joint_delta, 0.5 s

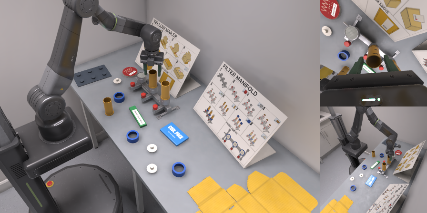R joints -7 41 80 0 59 -38, 593 2 176, 0 0 -100, 71 -70 1, 60. Torso joints 490. Base. Camera -38 -951 1087, 41 57 -71, 82 -58 0

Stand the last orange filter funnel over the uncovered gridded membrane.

R501489493499519499502 B500500500
